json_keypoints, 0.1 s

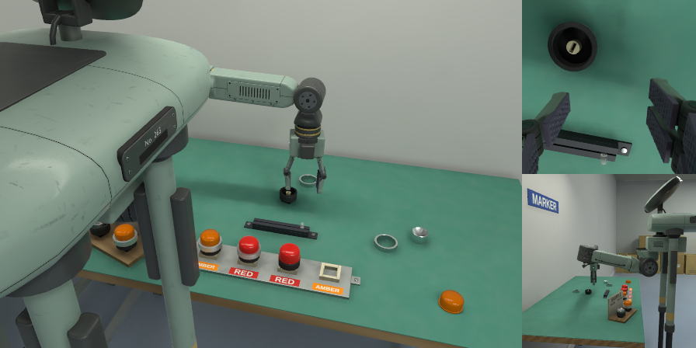R 601 -275 84, -1 0 -100, 22 -98 0, 68. Base. Camera -377 -400 716, 83 20 -52, 24 -97 1
{"arm": {"points": [601.9, -274.7, 203.9, 591.3, -231.6, 83.9, 610.6, -317.9, 83.8]}, "base": [0.0, 0.0, 0.000]}

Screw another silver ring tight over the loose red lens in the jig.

{"arm": {"points": [659.1, -273.5, 198.9, 647.1, -230.3, 79.1, 670.8, -315.5, 78.7]}, "base": [-0.2, 0.0, 0.000]}
